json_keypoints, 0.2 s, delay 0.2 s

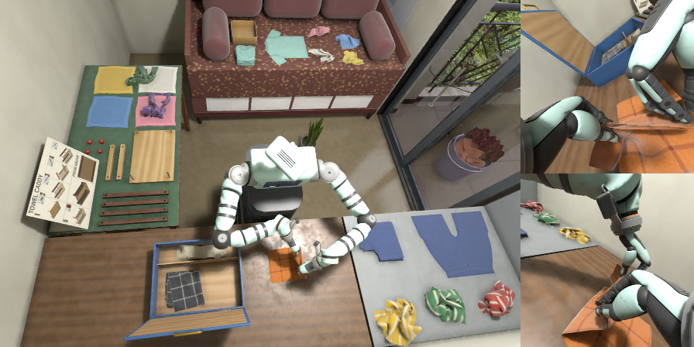R 431 63 116, -1 40 -92, 98 20 8, 0, tips 12 33 105, 15 44 106, 4 42 105. L 531 62 113, -9 -3 -100, -45 89 2, 0, tips 11 -32 106, 18 -41 105, 4 -43 107. Base. Camera 722 -301 1580, -44 13 -89, 11 99 9
{"right": {"points": [432.3, 15.2, 226.5, 421.2, 61.0, 115.7, 440.7, 65.1, 117.2], "thumb": [11.6, 32.8, 105.1], "index": [15.1, 44.0, 105.7], "middle": [4.3, 41.9, 105.1]}, "left": {"points": [541.5, 65.6, 232.6, 526.2, 71.2, 113.3, 535.2, 53.4, 112.9], "thumb": [11.2, -32.4, 106.2], "index": [18.3, -41.4, 105.3], "middle": [3.6, -42.6, 106.7]}, "base": [0.0, 0.0, 0.000]}

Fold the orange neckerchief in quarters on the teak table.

{"right": {"points": [439.0, -36.8, 199.3, 419.9, 16.1, 92.8, 439.3, 20.7, 93.5], "thumb": [14.3, 51.9, 97.5], "index": [16.2, 31.3, 100.5], "middle": [4.3, 36.0, 102.0]}, "left": {"points": [541.1, 0.3, 209.2, 527.0, 23.7, 92.0, 534.4, 5.4, 89.1], "thumb": [14.6, -57.0, 97.4], "index": [15.9, -26.9, 99.4], "middle": [3.5, -34.0, 102.1]}}
